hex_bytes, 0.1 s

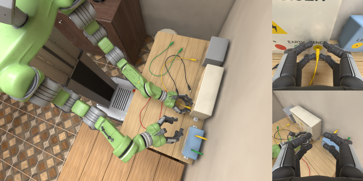R 29 735 44, 74 57 34, 42 0 -91, 31, tips 18 -24 147, 18 24 146, -18 24 146, -18 -24 146. L 112 930 165, 83 46 -31, -35 1 -94, 27, tips 18 22 146, 18 -21 146, -18 -11 144, -18 12 144. Base. Camera 1847, -19 94 28, 98 20 0

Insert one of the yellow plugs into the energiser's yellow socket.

800803804800800800BEE8008008008008008008008008008008008007F58017EF800800800C9B8008008008008008008067BA81F80D84481D800800800
